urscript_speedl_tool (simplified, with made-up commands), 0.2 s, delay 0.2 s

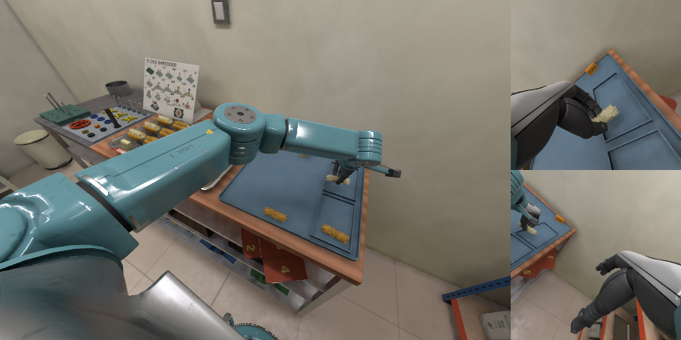R 459 219 95, 0 100 0, 52 0 85, 96, tips 15 -12 123, 21 106 124, 4 106 125. L 285 424 400, 0 100 1, -29 1 -96, 17, tips 15 -32 125, 21 -63 126, 5 -65 125. Base. Head 32 44. Camera 490, 0 69 72, 100 0 0

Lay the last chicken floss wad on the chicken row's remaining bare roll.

right: speedl(in_tool([0.000, 0.000, 0.000, 0.00, 0.00, 0.00]), a=5)
right: rq_move(0)
right: set_thumb([0.000, 0.000, 0.000])
right: set_index([0.000, 0.000, 0.000])
right: set_middle([0.000, 0.000, 0.000])
left: speedl(in_tool([-0.226, 0.005, -0.069, 0.03, 0.01, 0.11]), a=5)
left: rq_move(249)
left: set_thumb([0.000, 0.000, 0.000])
left: set_index([0.000, 0.000, 0.000])
left: set_middle([0.000, 0.000, 0.000])
set_base([0.000, 0.000, 0.00])
set_head([0.00, 0.00])
